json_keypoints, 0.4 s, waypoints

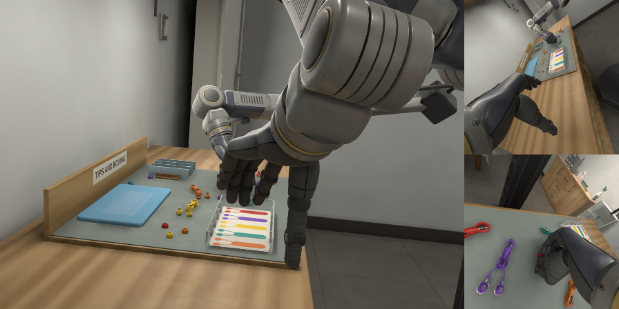R 432 -164 8, -3 3 -100, -72 69 5, 0, tips 17 34 106, 19 56 108, 6 43 71, -10 41 63, -22 40 57. L 349 393 145, 8 -18 -98, -40 89 -20, 96, tips 15 12 123, 21 -106 124, 4 -106 125, -13 -107 122, -28 -104 102. Base. Camera 352 852 313, 10 -97 -21, -99 -11 8
{"right": {"points": [435.8, -167.7, 128.2, 438.9, -170.6, 7.8, 424.4, -156.7, 8.8], "thumb": [17.4, 34.4, 106.1], "index": [18.7, 55.6, 107.8], "middle": [6.2, 43.2, 71.0], "ring": [-9.6, 40.5, 62.8], "little": [-21.5, 39.7, 57.1]}, "left": {"points": [339.3, 414.9, 263.0, 325.9, 444.8, 133.8, 372.4, 341.1, 157.1], "thumb": [15.1, 12.0, 123.1], "index": [21.1, -105.7, 124.2], "middle": [4.0, -106.2, 125.3], "ring": [-12.5, -106.9, 121.5], "little": [-28.1, -104.4, 102.2]}, "base": [0.0, 0.0, 0.000]}

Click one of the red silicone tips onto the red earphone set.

{"right": {"points": [435.9, -167.4, 131.6, 438.9, -170.2, 11.3, 424.5, -156.4, 12.3], "thumb": [18.2, 35.6, 105.5], "index": [18.9, 54.2, 107.2], "middle": [6.1, 43.2, 71.1], "ring": [-9.7, 40.6, 63.2], "little": [-21.1, 39.8, 57.6]}, "left": {"points": [339.2, 414.7, 263.1, 325.8, 444.6, 133.9, 372.3, 340.9, 157.2]}, "base": [-0.1, 0.0, 0.000]}
